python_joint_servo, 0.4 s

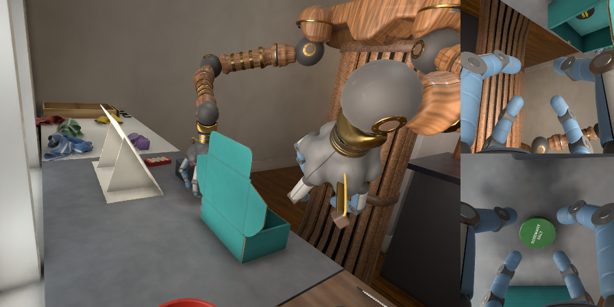R joints 48 78 -117 108 69 -69 -67, 589 -206 895, -1 0 -100, -68 73 0, 80, tips 0 -50 179, 50 0 179, 0 50 179, -49 0 179. L joints 57 73 -87 82 118 -106 -148, 597 298 1124, -53 -51 -68, 83 -16 -53, 68, tips 0 43 179, 44 0 179, 0 -44 179, -44 0 179. Torso joints 476. Base. Camera 1061 598 1323, -57 -77 -29, -82 56 11
right.servo_j([0.841, 1.358, -2.037, 1.879, 1.208, -1.209, -1.168])
right.gripper.move(0.080)
right.move_thumb(0.000, -0.050, 0.179)
right.move_index(0.050, 0.000, 0.179)
right.move_middle(0.000, 0.050, 0.179)
right.move_ring(-0.049, 0.000, 0.179)
left.servo_j([0.994, 1.279, -1.517, 1.437, 2.064, -1.848, -2.591])
left.gripper.move(0.068)
left.move_thumb(0.000, 0.043, 0.179)
left.move_index(0.044, 0.000, 0.179)
left.move_middle(0.000, -0.044, 0.179)
left.move_ring(-0.044, 0.000, 0.179)
torso.move(0.476)
base.move(0.000, 0.000, 0.000)

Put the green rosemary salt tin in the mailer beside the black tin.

right.servo_j([0.837, 1.333, -2.054, 1.851, 1.182, -1.193, -1.174])
right.move_middle(0.000, 0.049, 0.179)
left.move_index(0.043, 0.000, 0.179)
left.move_ring(-0.043, 0.000, 0.179)
